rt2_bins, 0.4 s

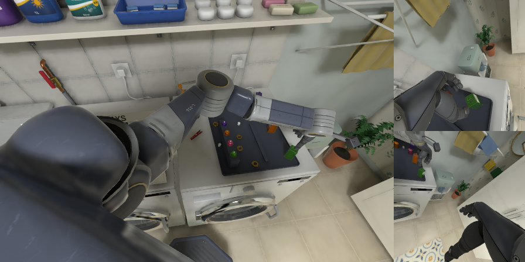R 344 -343 254, 0 0 -100, 100 0 0, 96, tips 15 -12 123, 21 106 124, 4 106 125, -13 107 122, -28 104 102. L 645 -27 120, -1 0 -100, -100 -5 0, 46, tips 15 -16 124, 24 -77 125, 6 -77 125, -10 -40 66, -21 -39 59. Base. Head 39 52. Camera 92 46 677, 48 39 -79, 63 -78 0

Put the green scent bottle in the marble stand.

0 128 128 128 128 128 128 0 128 128 128 128 128 128 128 128 128 128 128 128 128 128 128 129 128 114 128 128 128 132 128 128 128 128 128 128 128 128 128 128 128 128 128 128 128 128 128 128 128 128
